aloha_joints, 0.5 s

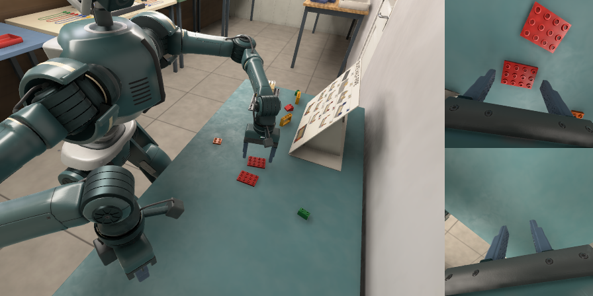R joints 118 105 -108 130 -90 101 -24, 270 -421 151, 0 0 -100, 77 -64 0, 39. L joints 84 24 -100 91 -95 78 -21, 465 68 33, 0 -1 -100, -100 -1 0, 82. Torso joints 322. Base. Camera 445 -595 632, -12 74 -66, 98 21 5
[1.472, 0.413, -1.741, 1.596, -1.665, 1.358, -0.359, 0.74, 2.057, 1.841, -1.892, 2.277, -1.571, 1.763, -0.416, 0.35, 0.322, 0.000, 0.000, 0.000]

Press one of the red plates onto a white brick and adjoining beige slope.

[1.442, 0.403, -1.760, 1.575, -1.697, 1.333, -0.360, 0.64, 2.058, 1.842, -1.892, 2.278, -1.571, 1.764, -0.415, 0.35, 0.322, 0.000, 0.000, 0.000]
